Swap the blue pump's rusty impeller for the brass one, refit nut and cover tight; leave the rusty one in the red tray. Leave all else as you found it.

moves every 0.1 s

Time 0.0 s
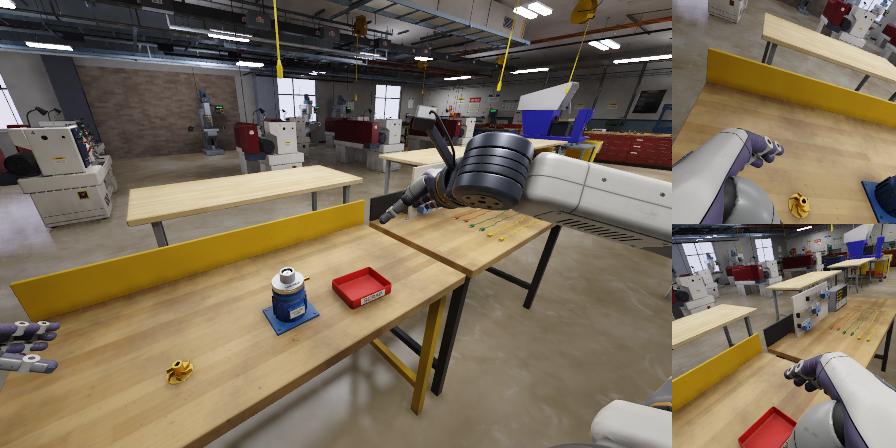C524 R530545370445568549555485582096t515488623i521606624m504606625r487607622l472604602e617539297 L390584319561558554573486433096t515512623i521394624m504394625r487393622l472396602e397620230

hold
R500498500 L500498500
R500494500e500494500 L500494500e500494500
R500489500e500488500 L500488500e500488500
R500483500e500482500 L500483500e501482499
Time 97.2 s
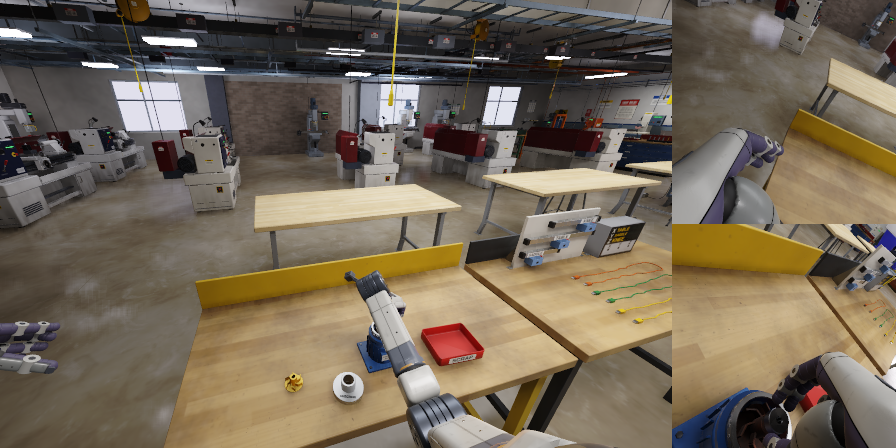C524 R539659412499600500571500571029t515525624i524568625m507569625r490541565l479539559e543629317 L390585319560559554573486433096t515512623i521394624m504394625r487393622l472396602e397620230

R498500500499560499500
R498499500499551499500
R499499499499537500500
R499500499499521500500
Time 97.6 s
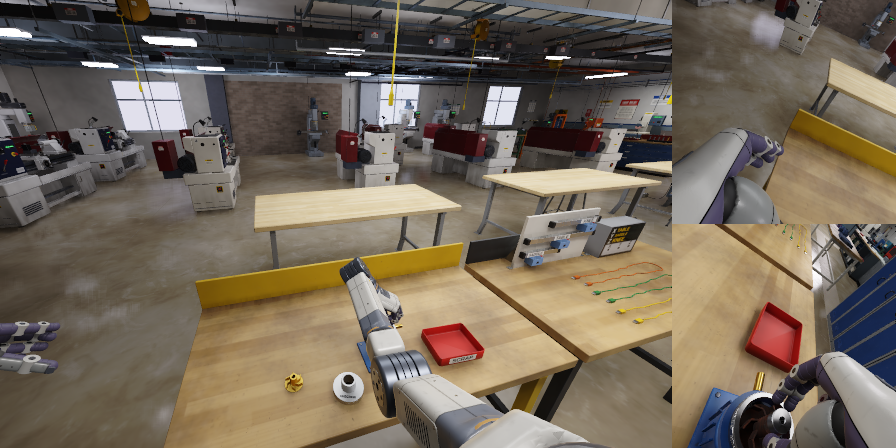C524 R539659412500600501600500499029t515524624i524568625m507569625r490541566l479539560e529615329 L390585319560558554573486433096t515512623i521394624m504394625r487393622l472396602e398620230

R500499499499509500500
hold
hold
hold
Rt500504500i500495500m500495500
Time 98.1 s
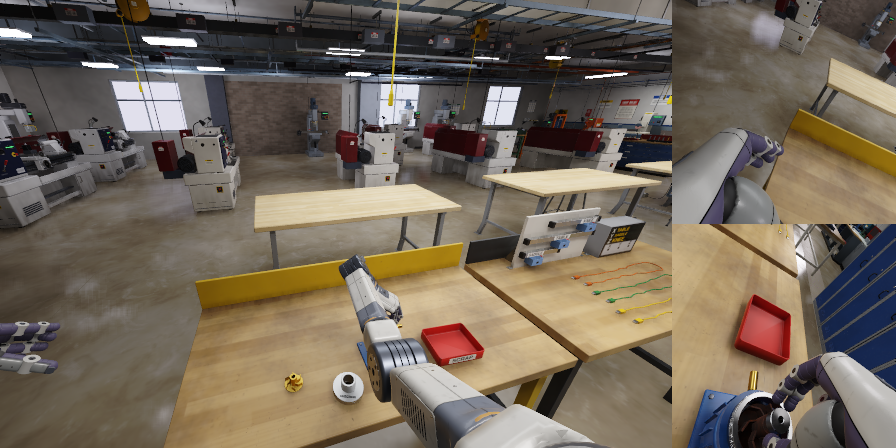C524 R539659412500600500600500491029t515524624i524568625m507569625r490541566l479539560e528611332 L390585319561558554573486433096t515512623i521394624m504394625r487393622l472396602e397620230

hold
R500500500500499500500t500504500i500495500m500495500
R500500500500498500500t500504500i500495500m500494500
R500501500500496500500t500499500i500495500m500494500
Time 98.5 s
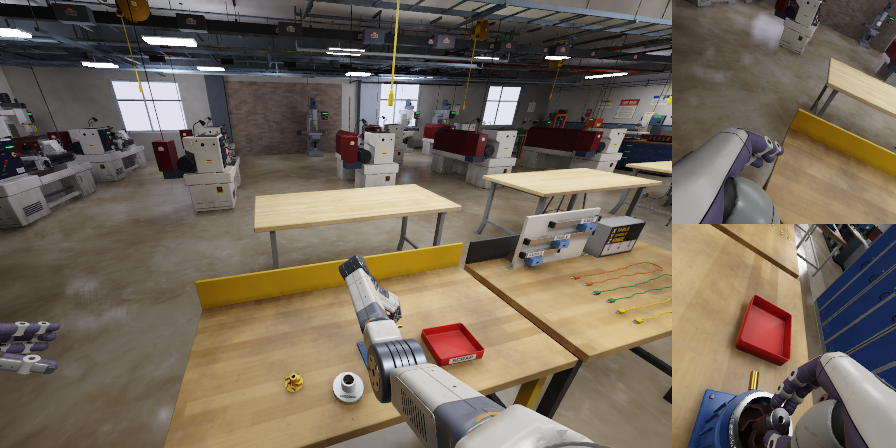C524 R539659412500600500600500492020t515528624i524563626m507564626r490541566l479539560e528612332 L390585319561558554573486433096t515512623i521394624m504394625r487393622l472396602e397620230

R500501500500494500500i500494500m500500499
R499501500500487500500t500506499i499498499m499497498r500499499
R499501500500479500500t501514497i499497498m499495498r500500497l500501498
R499500500500468500500t501519495i498494497m499492497l501500497e521530478
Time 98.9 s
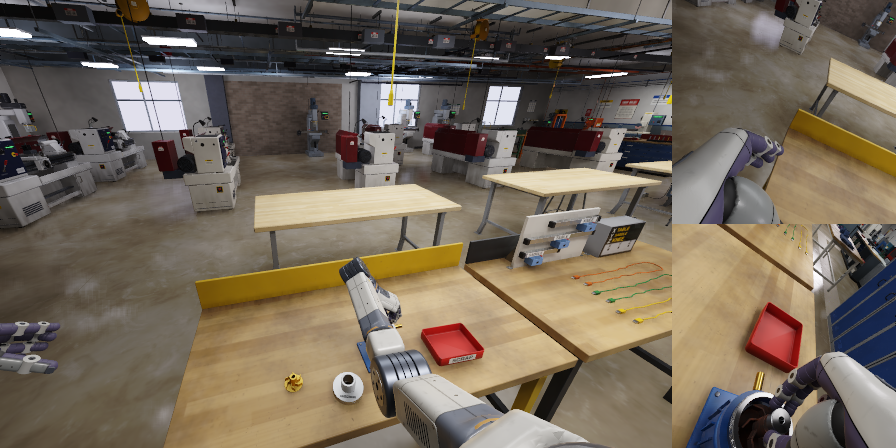C524 R539659412500600500600500509018t516528624i524561625m506562625r490540565l479539559e530617328 L390585319561558554573486433096t515512623i521394624m504394625r487393622l472396602e397620230

R500500499500458500500i499492497m500492497r500500497l501500497
R501500499500450500500m500491496r500500497l501501497
R501500499500444500500t499516495r500500497l501500497
R501500500500442500500r500500497l500500498
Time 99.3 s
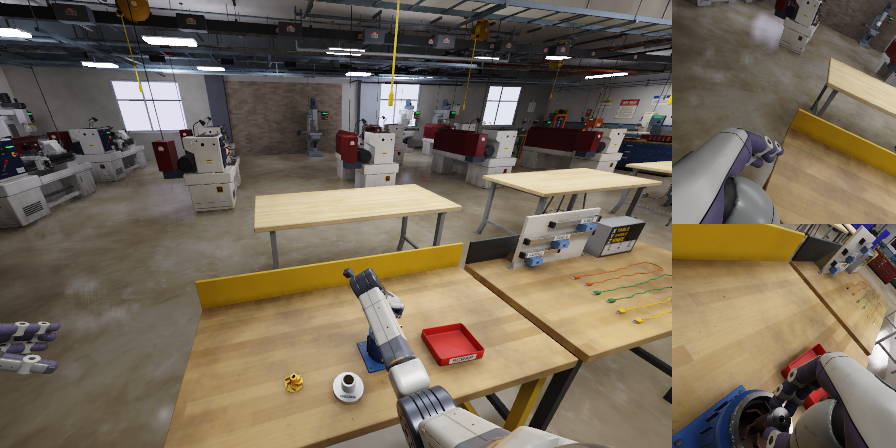C524 R538659412500600500580500560016t517530624i524561625m506562625r490540562l479540556e544630317 L390585319561558554573486433096t515512623i521394624m504394625r487393622l472396602e397620230

R501500500500442500500t498516495r500500497l500500498
R501500500500441501500e554501486
R502500500500442501500r500501497l500501498
R502500500500442501500
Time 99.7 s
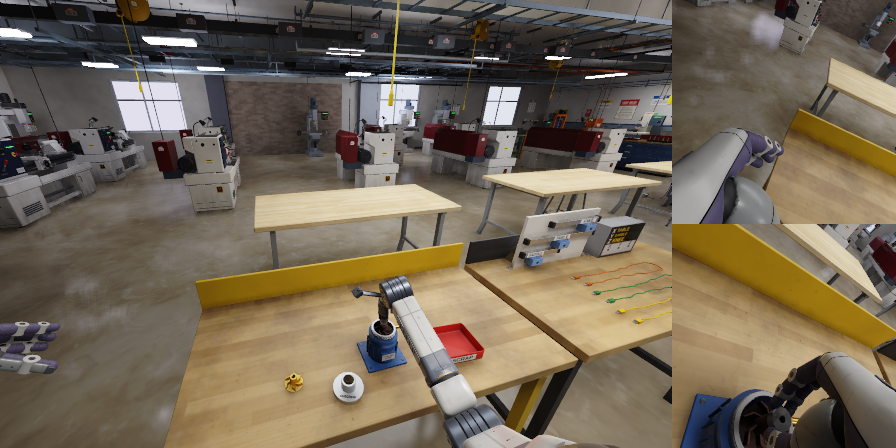C524 R538659412501600499512500599016t516530624i524560625m506562625r490540559l479540553e564631312 L390585319561558554573486433096t515512623i521394624m504394625r487393622l472396602e398620230

R502500500500442501500
R502499501500441501500t498516495r499501499l500501499
R502498501500442501500e511471526
R502497501500443501500
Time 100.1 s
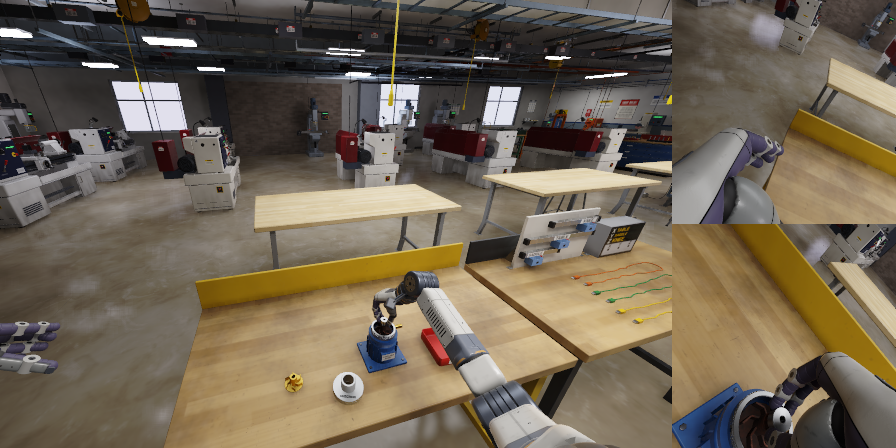C524 R538659411502600500437501578016t516530624i524560625m506563625r490542557l479541552e574621318 L390585319561558554573486433096t515512623i521394624m504394625r487393622l472396602e397620230

R502496502500445502500i498493498r500501499l500501499
R502496502500457502500
R501496502500471501500
R501497502500485500500
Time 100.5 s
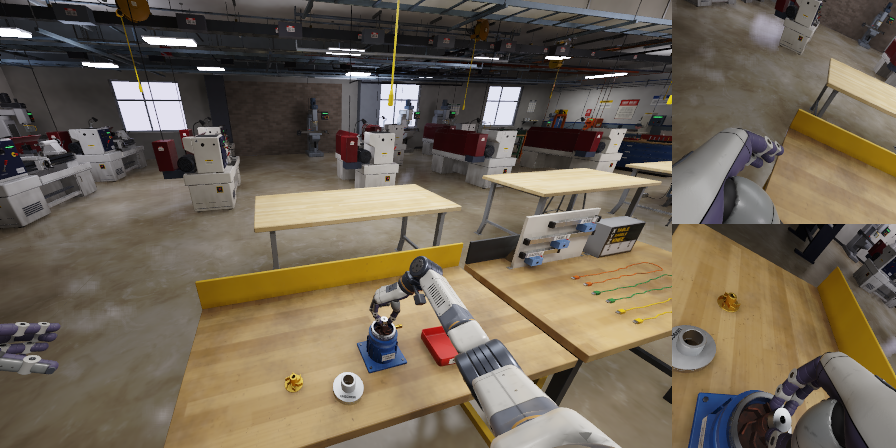C524 R538658411500600501402500522016t515530624i524560625m506563625r490542556l478542551e569610330 L390585319560558554573486433096t515512623i521394624m504394625r487393622l472396602e398620230

hold
hold
hold
R501491502499503500500
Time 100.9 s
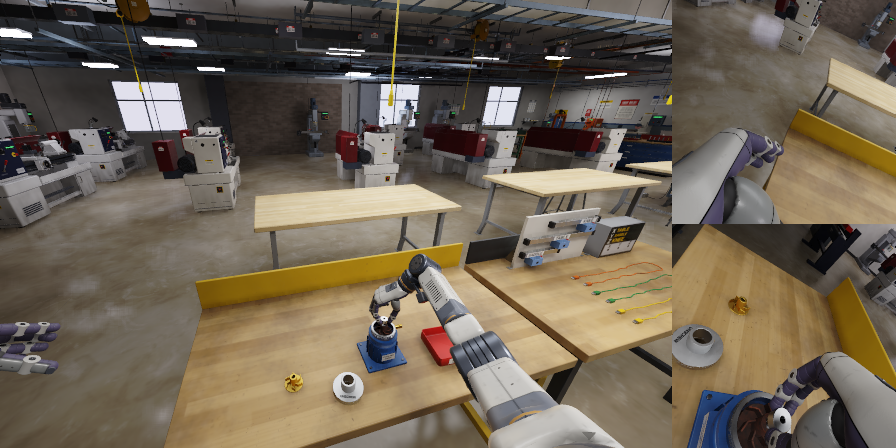C524 R538658411500600501401500513016t515530624i524560625m506563625r490543556l478542551e568608331 L390585319561558554573486433096t515512623i521394624m504394625r487393622l472396602e397620230

R503485500500505500500
R514484492505510501500
R524490482510514501500t500510497i499496499m500492497r500501500e540529459
R531498475515516501500t500511497e537540443
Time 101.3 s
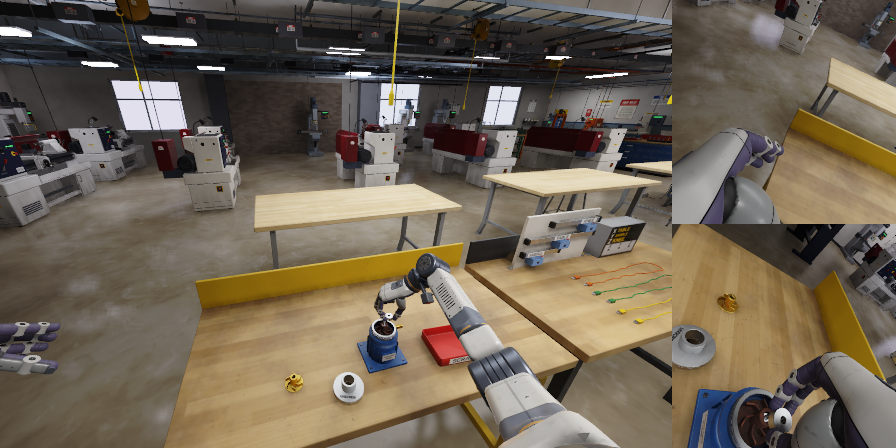C525 R542653409500600505402499522016t514530624i524560625m506563625r490543556l478542551e578614322 L390585319561558554573486433096t515512623i521394624m504394625r487393622l472396602e398620230

R531505474519516502500t500513496i499495498m500491497e519547436
R533511473521518501500t501516495i499493497m500490496e507549430
R539516470518523502500e507540426
R544521468512527503500i499494498
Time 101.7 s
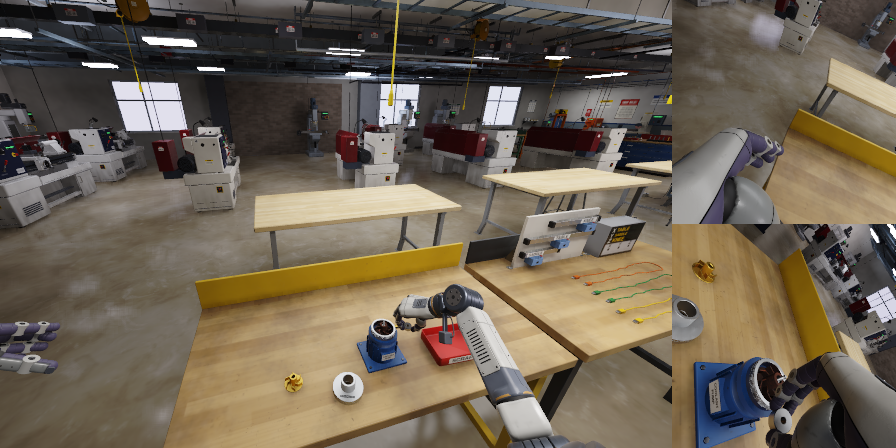C524 R557656399503595532413487547016t514530624i524559625m507563626r490543556l478542551e583631296 L390585319561558554573486433096t515512623i521394624m504394625r487393622l472396602e397620230

R545532470497530506500
R538542477482531509500
R524553489475529510500
R511561498475527509500
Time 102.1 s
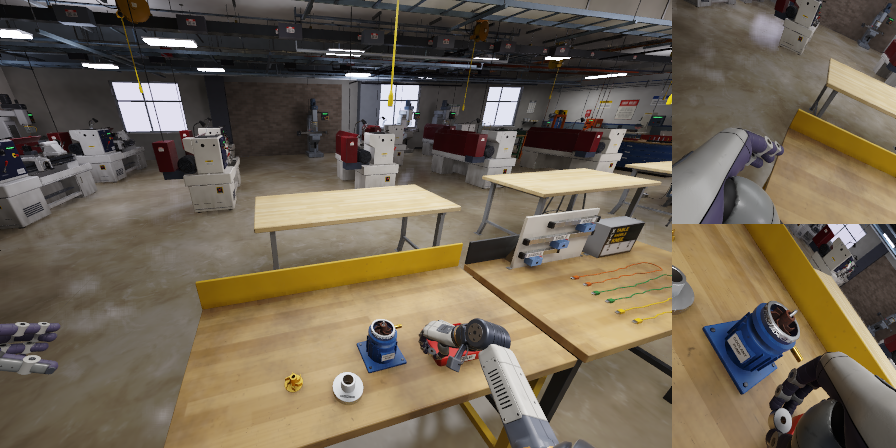C524 R572672390504599516441490580016t514530624i524559625m507563626r490543556l478542551e581637285 L390585319560558554573486433096t515512623i521394624m504394625r487393622l472396602e397620231

R502558501483522506500
R499547500493516502500
R499533498499510500500
R499521499500506499500t502516495e487506499
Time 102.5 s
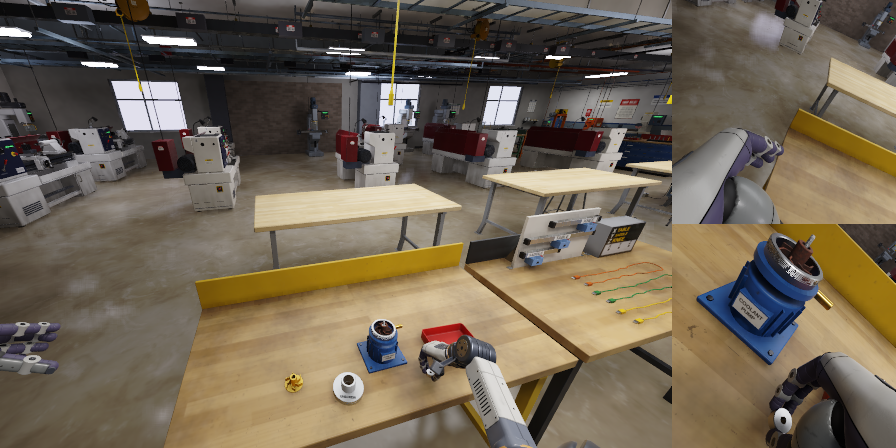C525 R573692388500600500462500592016t514530624i524559625m507563626r490543556l478542551e575640286 L390585319561559554573486433096t515512623i521394624m504394625r487393622l472396602e398620230

R500511501t502514496i498495499
Rt502511497i499497499m499492497
hold
Rt501513496i499495498
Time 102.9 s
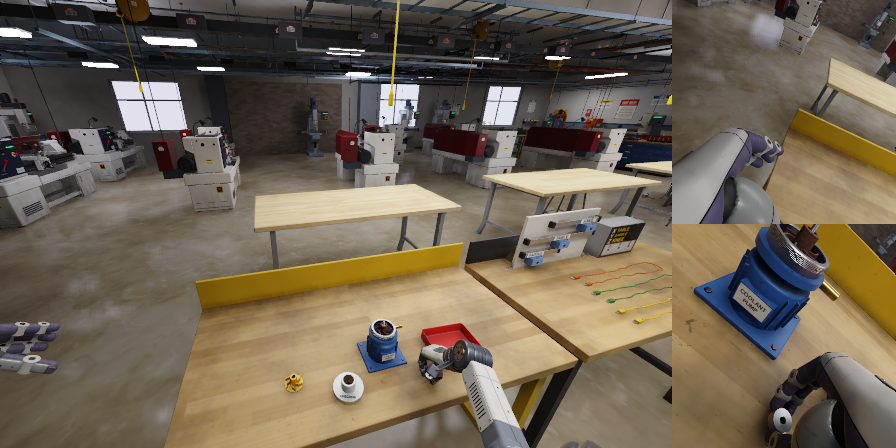C524 R573694389500600500464500593017t515529624i524560625m506562625r490543556l478542551e573640287 L390585319561558554573486433096t515512623i521394624m504394625r487393622l472396602e398620230

Rt501515496m500491497
Rt501509498i499497499m500495498
R500500500t500501500i500499500m500499500
Rt500498500i500502500m500502500
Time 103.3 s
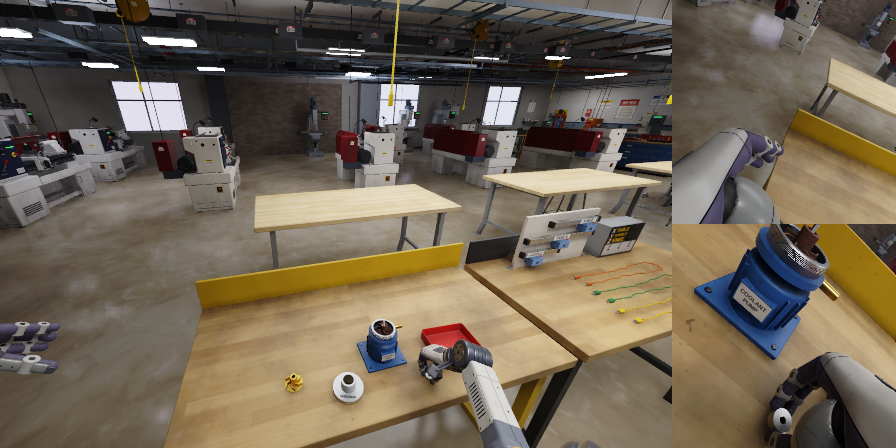C524 R573694389500600500464500593018t515529624i524560625m506563626r490543556l478542551e573640287 L390585319561558554573486433096t515512623i521394624m504394625r487393622l472396602e397620230

R500499500t500496500i500504500m500504500
R500496500t500494500i500509500m500507500r500499501l500499501
R500489500500501500500t500494500i500508500m500507499r500500503
R500477500502501500500t500498500m500504500r500499505l501498505
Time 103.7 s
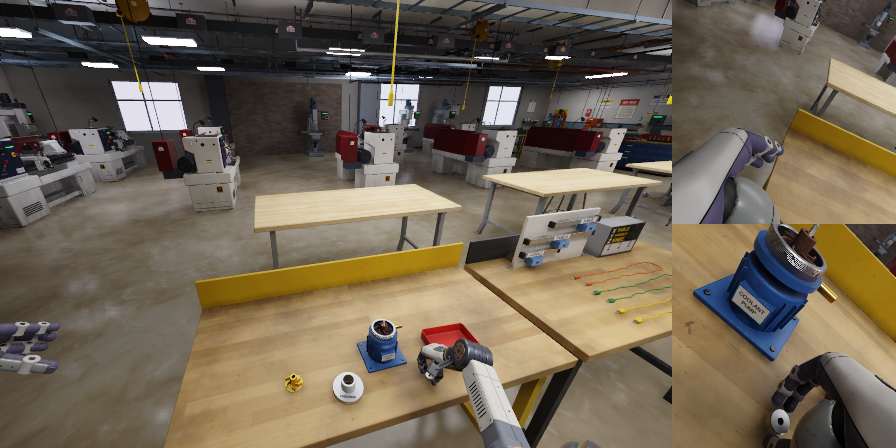C524 R573693389500600500464500593028t515524624i524567625m506568626r490543556l478542551e573640286 L390585319561558554573486433096t515512623i521394624m504394625r487393622l472396602e397620230

R500461499508502499500r500497505l501499504
R497448499516503497500r500498506l501498506
R491441500524503495500l500499504e489511469
R481442507527504496500l500499504
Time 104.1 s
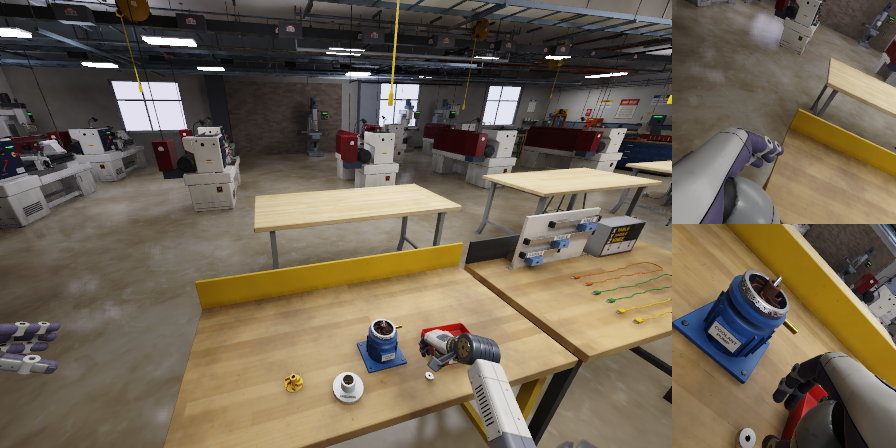C524 R571674389504598519467483593032t515523624i524570625m506571626r490540564l479539558e573642278 L390585319561558554573486433096t515512623i521394624m504394625r487393622l472396602e397620230

R469450518520504499500r500500502
R457461529507504503500
R451473538489504506500
R448480542477504506500e466481578
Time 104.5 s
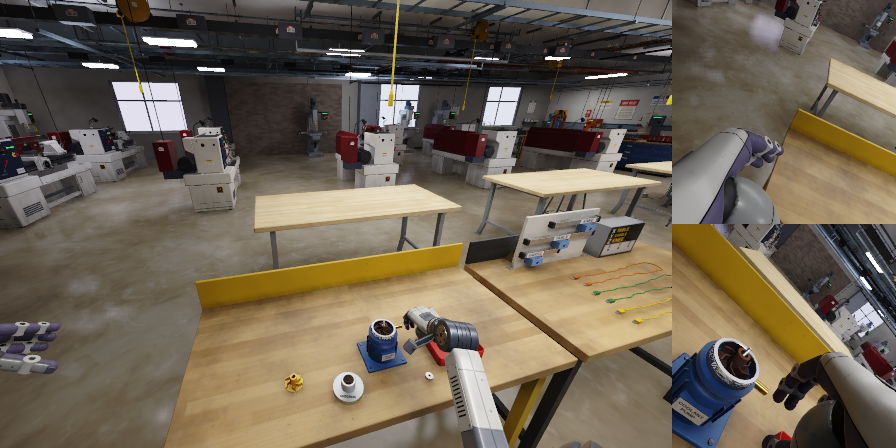C524 R556657399503595530473472592032t515523624i524570625m506571626r490540566l478539560e561644286 L390585319560558554573486433096t515512623i521394624m504394625r487393622l472396602e397620231

R449485542473504504500
R456496534477503502500
R473514520487503501500
R489527507
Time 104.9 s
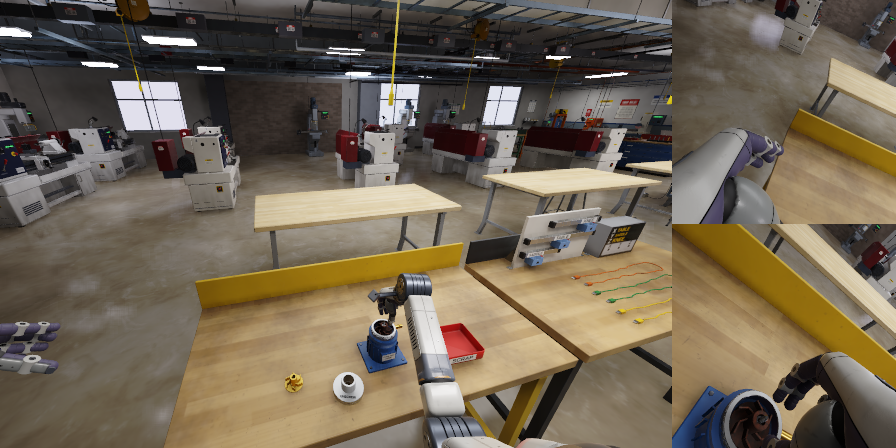C525 R540656411501600500479500598032t515523624i524570625m506571626r490540566l478539560e551634311 L390585319560559554573486433096t515512623i521394624m504394625r487393622l472396602e398620230

R498527500
R501518499
hold
R499503500
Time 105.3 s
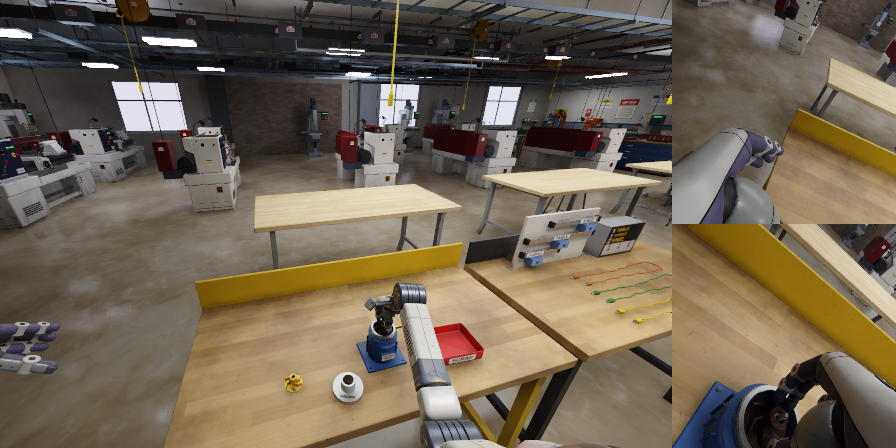C524 R539664412500600500479500598032t515523624i524570625m506571626r490540566l478539560e549635309 L390585319560559554573486433096t515512623i521394624m504394625r487393622l472396602e397620230

R499500500
R500500500500501500500
hold
hold
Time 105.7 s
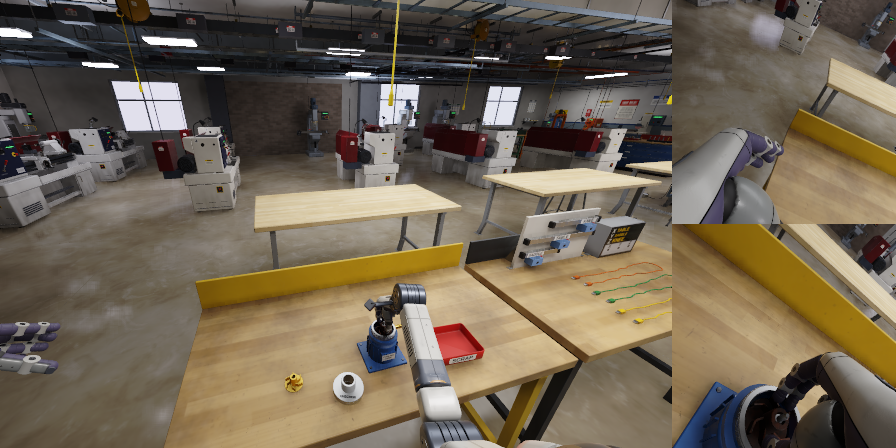C524 R539664412500600500480500598032t515523624i524570625m506571626r490540566l478539560e549635309 L390585319561558554573486433096t515512623i521394624m504394625r487393622l472396602e397620230

Rt500503500i500498500m500496499
Rt500505500i500496500m500494499
Rm500495500
Rt500504500i500496500m500496500
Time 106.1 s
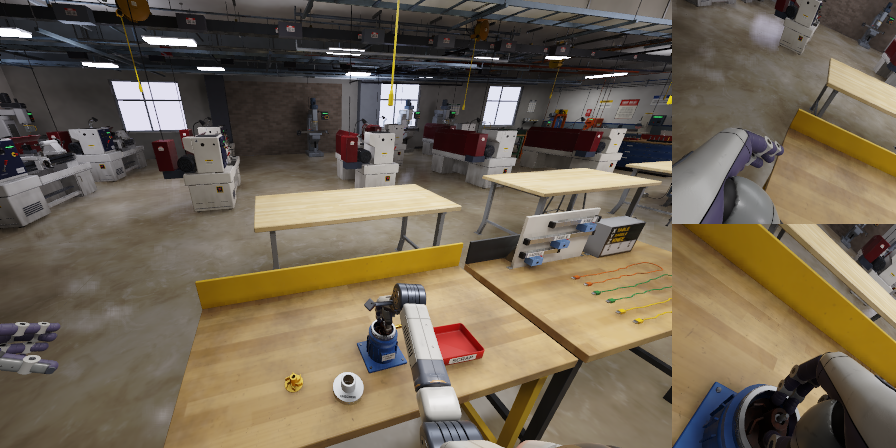C524 R539664412500600500480500598023t515528624i524566625m506565625r490540566l478539560e549635309 L390585319561558554573486433096t515512623i521394624m504394625r487393622l472396602e397620230

Rt500504500i500496500m500496500
Rt500504500i500496500m500495500
Rt500499500i500496500m500495500
Ri500496500m500495500
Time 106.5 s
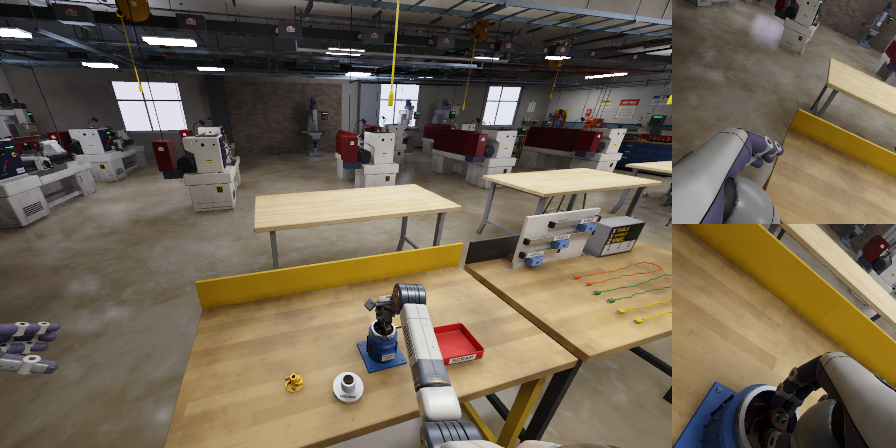C524 R539664412500600500480500598018t515529625i524562625m506561625r490540566l478539560e549635309 L390585319561558554573486433096t515512623i521394624m504394625r487393622l472396602e397620230

Ri500496500m500501500
Ri500496500m500501500
Rt500504499i499500500m500498499
Rt501511498i499497499m500494498r500500498l501501498
Rt501511497i499496498m500493498r500500497
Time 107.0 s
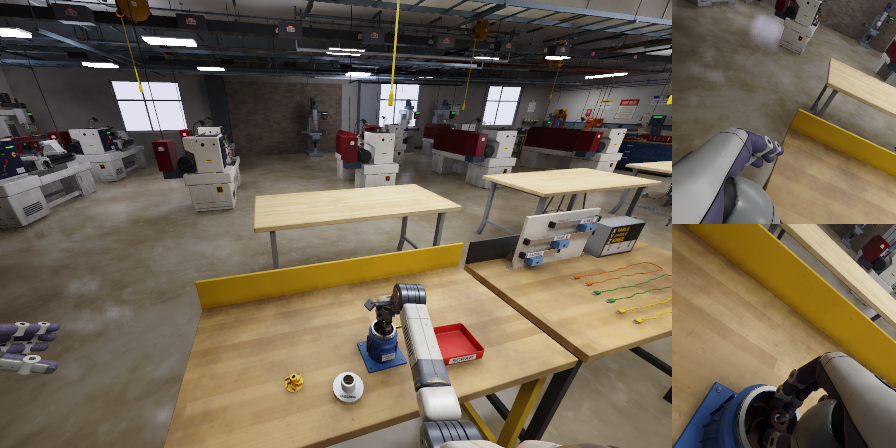C524 R539664412500600500480500598015t515530624i524560625m507560625r490540565l479539559e549635309 L390585319561558554573486433096t515512623i521394624m504394625r487393622l472396602e397620230

R500494500t501511497i499494498l501500497
R500487500t501513496m499493497r500500497l501500497
R500478500t501515495i498492497m499492496r500500497
R500473500t501515496r500500497l500500498
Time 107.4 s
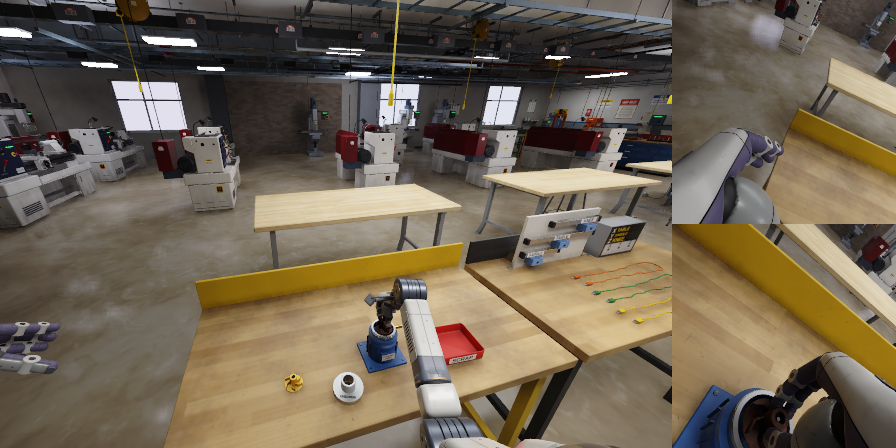C525 R539658411500600500480500598014t515531624i523560625m506559625r490540561l479539555e549634310 L390585319561559554573486433096t515512623i521394624m504394625r487393622l472396602e397620230

R500472500m500492496r500500497l500500498
R500476500t501517495i499491497m500491496l500500498
R500485500t501520494i499490497m499490496r500501497l500501498
R500493500t501520493l500501498
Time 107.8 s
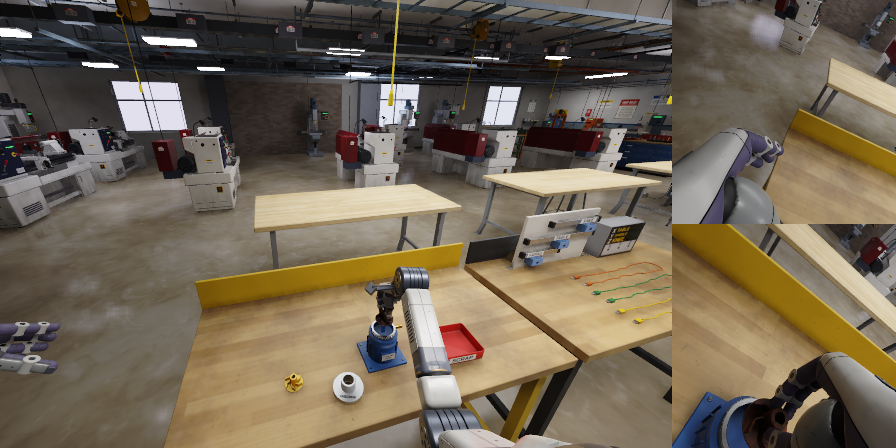C524 R539651412500600500480500598014t515530624i524560625m506559625r491540558l479540553e550633313 L390585319561558554573486433096t515512623i521394624m504394625r487393622l472396602e397620230

hold
Ri498490496r499501499l500501499
hold
R501497500
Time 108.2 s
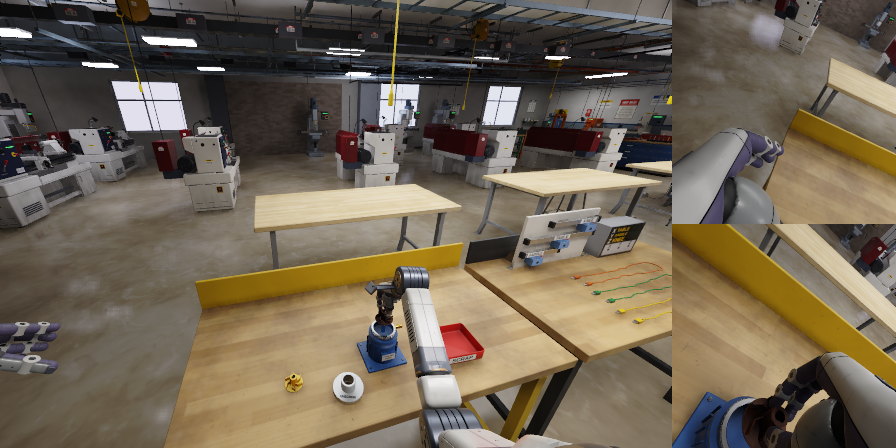C524 R539650412500600500480500598012t515532624i525560625m505557625r490542557l478541552e550633313 L390585319561558554573486433096t515512623i521394624m504394625r487393622l472396602e397620230

R505492500501501500500t501517494i497488496r500501499l500501499
R516490499505503500500
R536496497514507500500
R553503495523510499500
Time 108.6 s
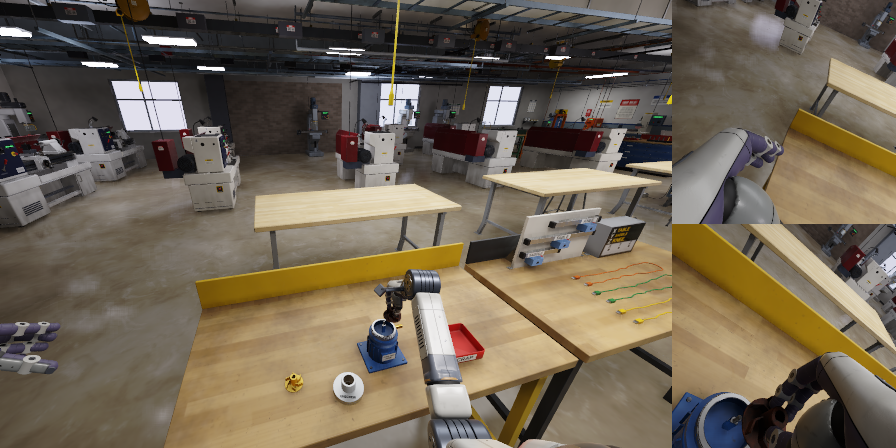C525 R548648412501599512486488598012t515532624i524560625m505557625r490542556l478542551e553634309 L390585319561558554573486433096t515512623i521394624m504394625r487393622l472396602e398620230

R564508494530513498500e513527448
R569508494528516498500
R569508496515517499500
R566512500499517501500
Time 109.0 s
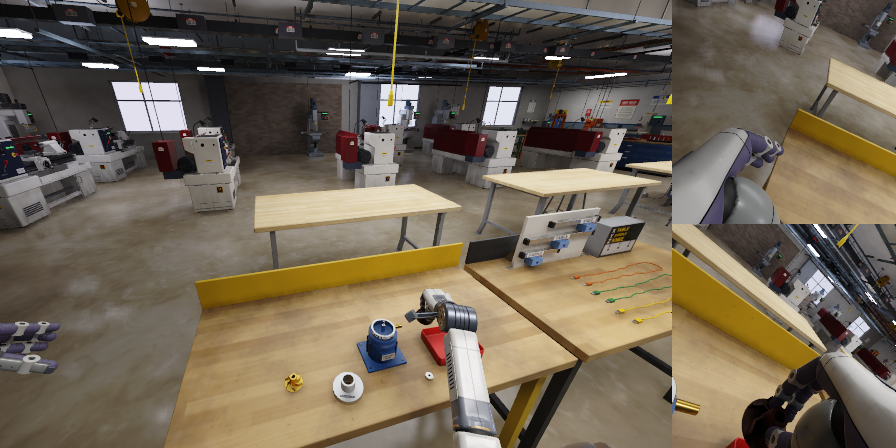C524 R575651412508592539506460592012t515532624i524560625m505557625r490542556l478542551e558642294 L390584319561558554573486433096t515512623i521394624m504394625r487393622l472396602e397620231

R559525505482517506500
R548539506472516509500
R528549505472514510500
R511551502479511507500
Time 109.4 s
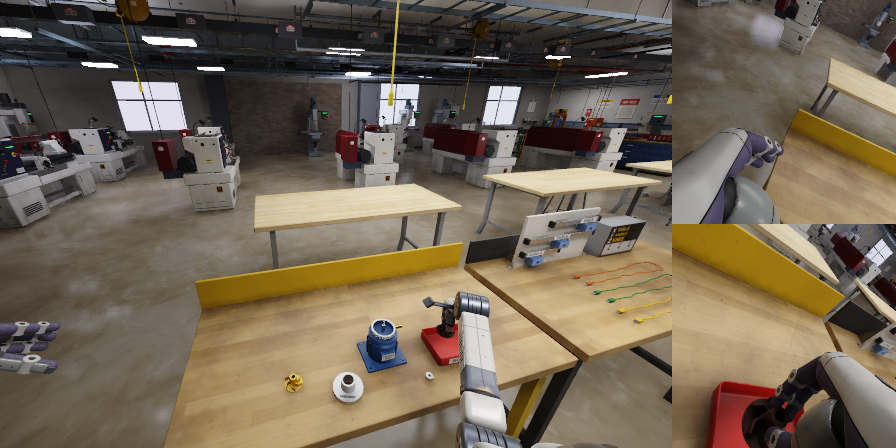C525 R591668412501600506528494596012t515532624i524560625m505557625r490542556l478542551e562635306 L390585319560559554573486433096t515512623i521394624m504394625r487393622l472396602e397620230

R500542500489507504500
R498526499497504501500
R499511499
hold
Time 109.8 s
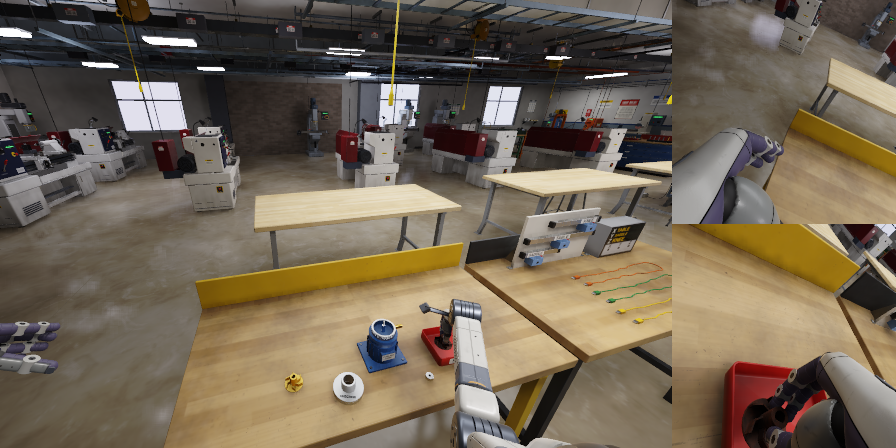C524 R592677412500600500533500594012t515532624i524560625m505557625r490542556l478542551e561633310 L390585319561558554573486433096t515512623i521394624m504394625r487393622l472396602e398620230

hold
hold
R504504501
R508511500
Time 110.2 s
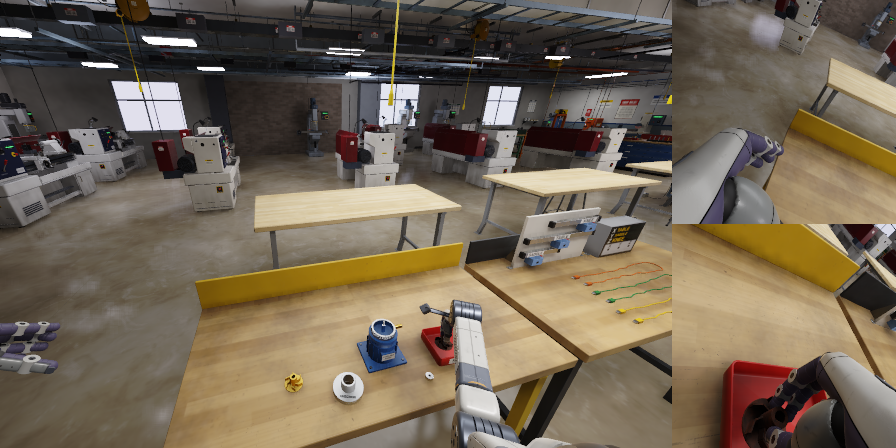C524 R593678412500600500533500594012t515532624i524560625m505557625r490542556l478542551e562633310 L390585319561558554573486433096t515512623i521394624m504394625r487393622l472396602e397620230

R507520500
R504527500
R501524500
R500516500
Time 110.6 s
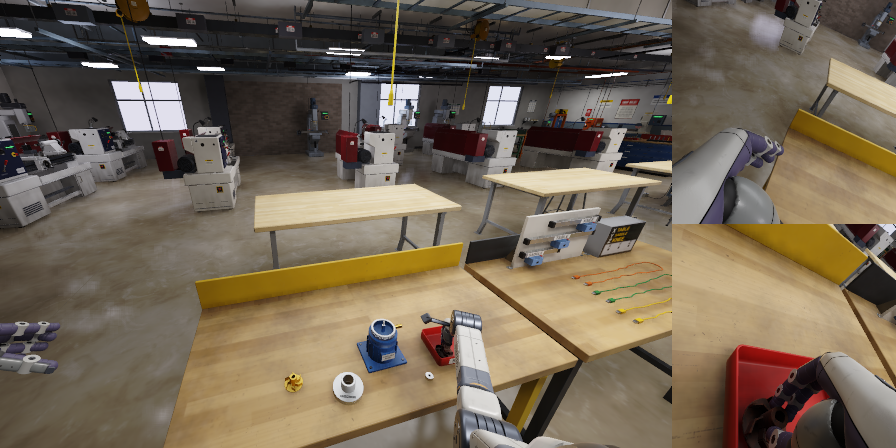C524 R594687412500600500533500594012t515532624i524560625m505557625r490542556l478542551e563632310 L390585319560559554573486433096t515512623i521394624m504394625r487393622l472396602e397620230

R499507500
Rt500518494i498488495m501493496r500501500
R500501499
hold
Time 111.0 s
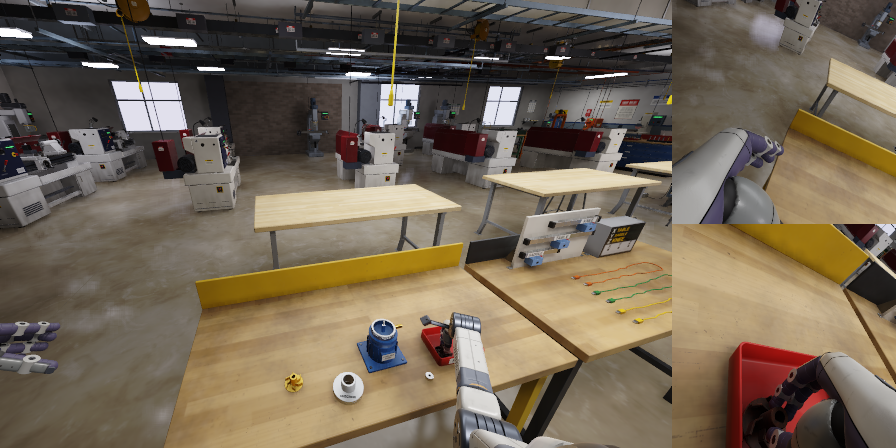C524 R594689412500600500533500594012t514532624i525560625m506557625r490543556l478542551e563632311 L390585319561558554573486433096t515512623i521394624m504394625r487393622l472396602e397620230

hold
hold
R500500500t501514496i498492497m500494498
Rt500505499i499497499m500498499
R500499500t500499500i500501500m500501500
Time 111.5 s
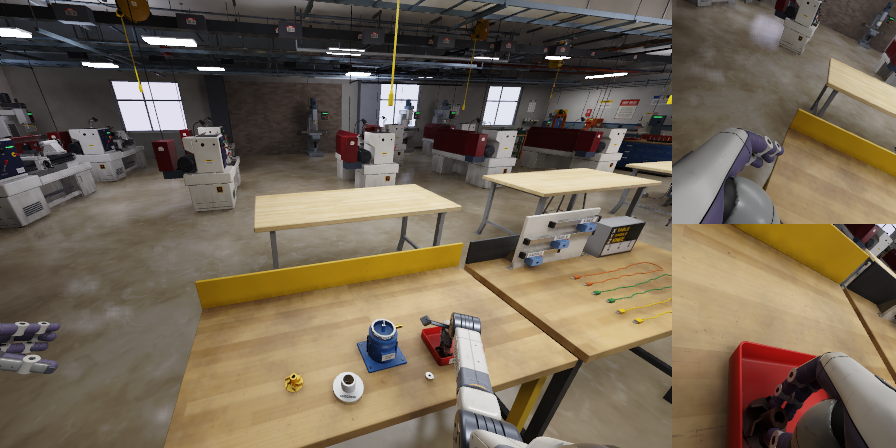C524 R594689412500600500533500594014t514530624i525560625m506558625r490543556l478542551e563632310 L390585319561558554573486433096t515512623i521394624m504394625r487393622l472396602e397620230

R500498501t500497500i500503500m500503500
R500491501500499500500t500495500i500505500m500505500
R500480500t501490500i500512500m500514500r500498503l500498504
R500464499502497499500i499510500l500499503
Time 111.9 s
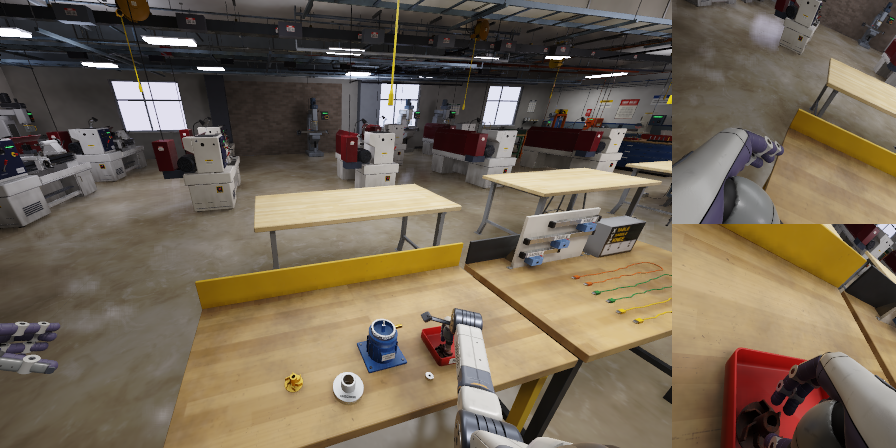C524 R594685412500600500532500595025t514525624i525566625m506564625r490543557l478542551e563632310 L390585319561558554573486433096t515512623i521394624m504394625r487393622l472396602e397620230

R498451498506496497500t501496500i499506500m500508500r500498507l501498506
R492441496515494494500r500500504l500500503
R481441491524494492500r500499503l500500503e486524463
R463454486527493492500r500500502l500500502
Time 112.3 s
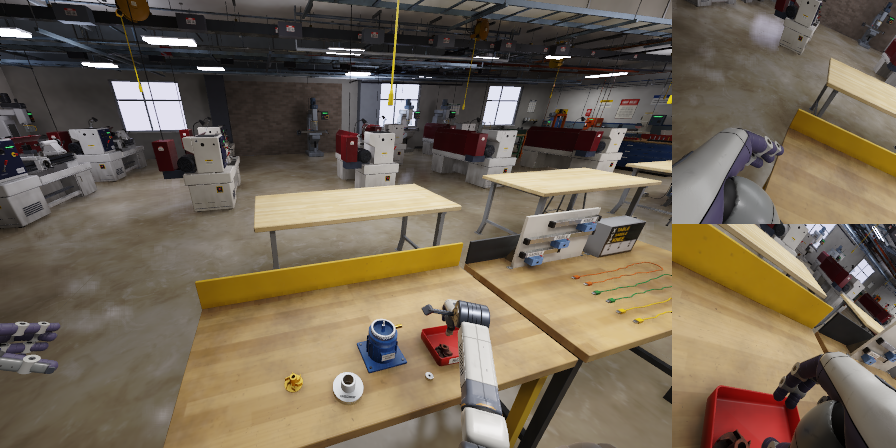C524 R591664411507598519525480595036t515521624i524572625m506572625r490541562l478540557e561638301 L390585319561559554573486433096t515512623i521394624m504394625r487393622l472396602e397620230

R447471483524492494500
R437487483514491497500r500500502e481518459
R434496484506491500500r500500502l501500501e496510469
R433500485501490502500e507506476
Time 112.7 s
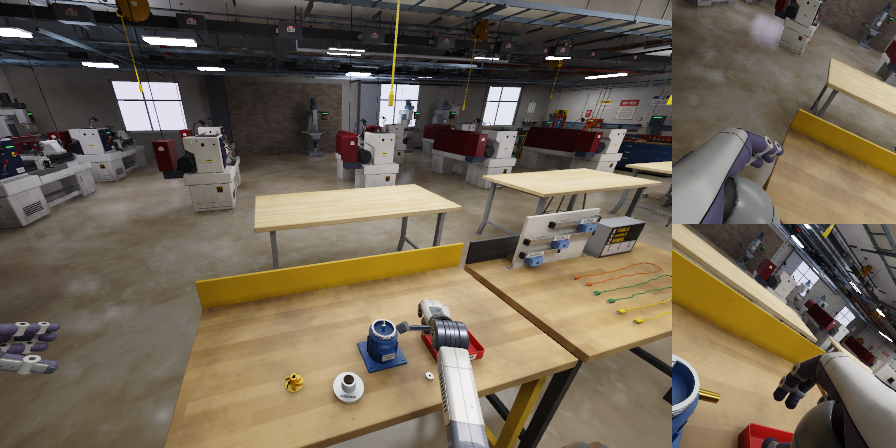C524 R569655405508591541513458590036t515521624i524572625m506572625r490541565l478540558e555645285 L390585319561558554573486433096t515512623i521394624m504394625r487393622l472396602e398620230

R433502484499489502500l500499501e511503482
R434501484498489502500l500499501e512501488
R433501483498489502500e505501491
R433501483499489502500e503500495
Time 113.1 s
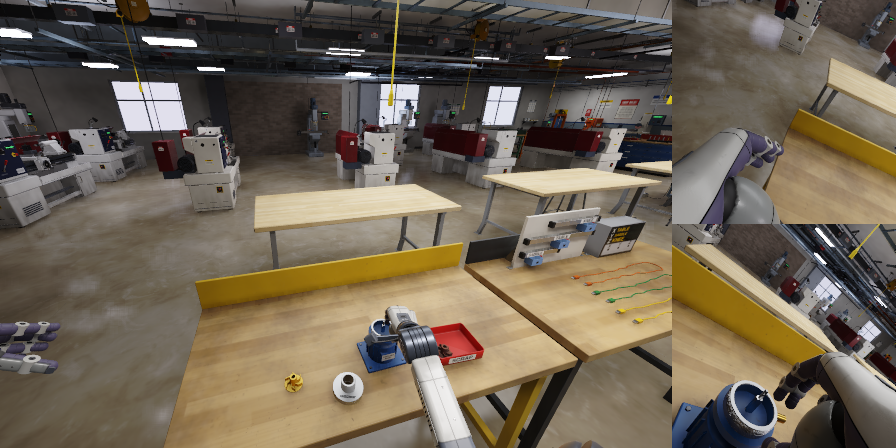C524 R538656397499591540499460591036t515521624i524572625m506572625r490541566l478539560e557646279 L390585319560558554573486433096t515512623i521394624m504394625r487393622l472396602e397620230

R433500484499489503500e498501498
R435500485499490502500e500500502
R435500484499490503500e495500504
R436500484499490502500e496499508
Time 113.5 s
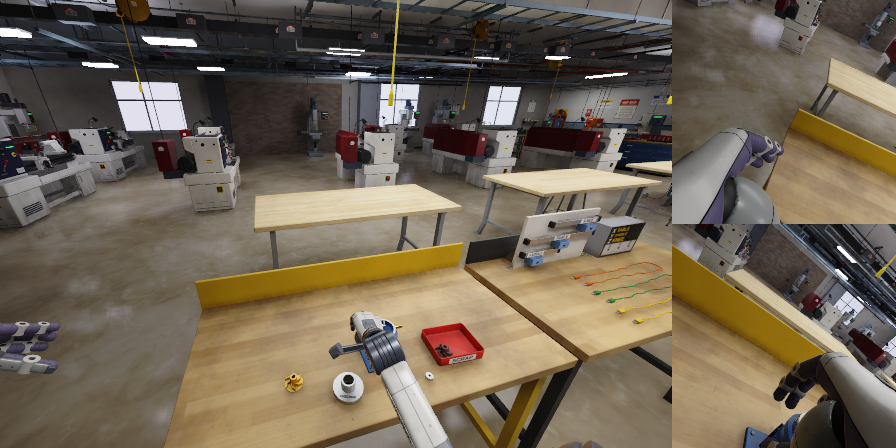C524 R512656390491592539488460591036t515521624i524572625m506572625r490541566l479539560e556647279 L390585319560559554573486433096t515512623i521394624m504394625r487393622l472396602e397620230

R434500484499490503500e491499509
R434500485500490503500e491498513
R434502485500491503500e486499512
R438509485500491503500e488498512
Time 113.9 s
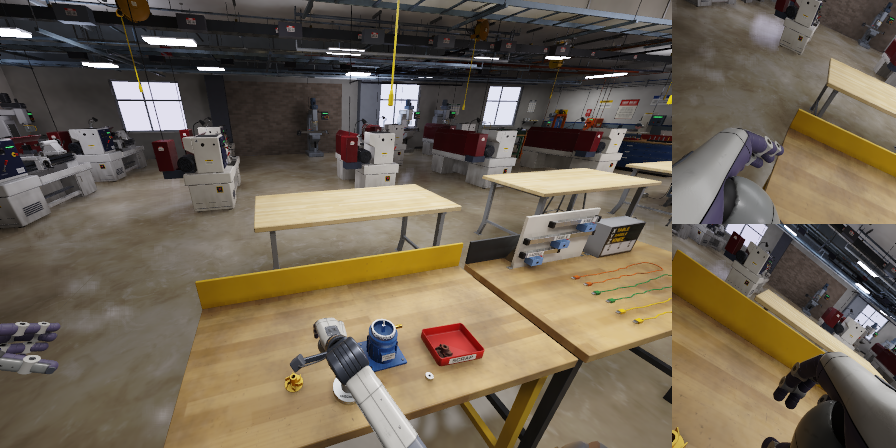C524 R488656385484591537478460589036t515521624i524572625m506572625r490541566l479539560e552646284 L390585319560559554573486433096t515512623i521394624m504394625r487393622l472396602e397620230

R444520486499492503500e489498510
R464536491500494501500e499498507
R483547496501495500500e504500501
R496545498
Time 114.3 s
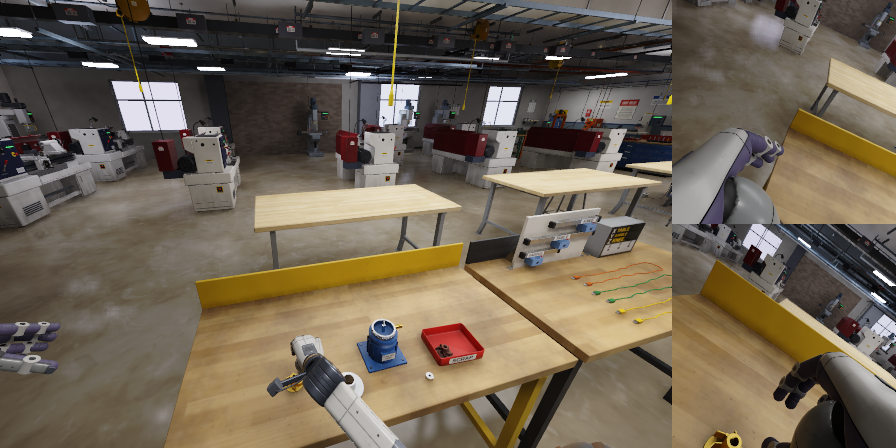C524 R472671381479591535470460587036t515521624i524572625m506572625r490541566l479539560e550645286 L390585319561558554573486433096t515512623i521394624m504394625r487393622l472396602e398620230

R500531499500498500500
R501515500
R500505500500499500500
hold
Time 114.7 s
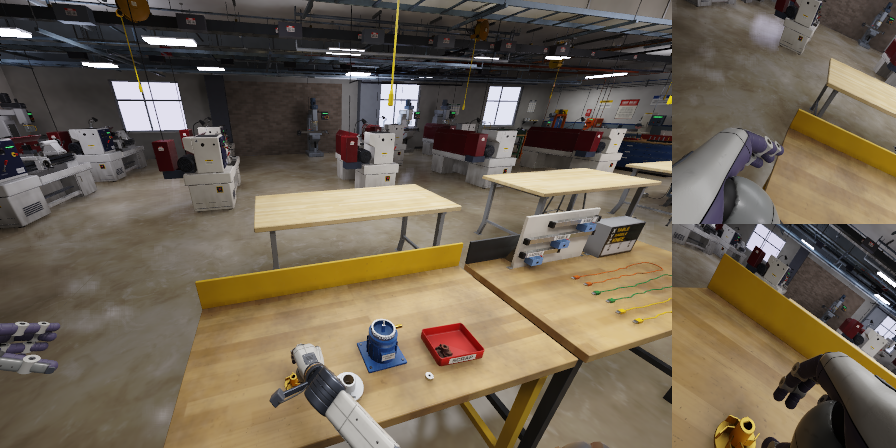C524 R472677380479591535469460586036t515521624i524572625m506572625r490541566l479539560e550646285 L390585319561558554573486433096t515512623i521394624m504394625r487393622l472396602e397620230

hold
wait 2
R496504503495506499500i500501500m500501500e492498509
R491508507488514498500t501506500i499498500m500498500l500500499e481494522
R485513510478524495500t500502500i500498500l501500500e466486541
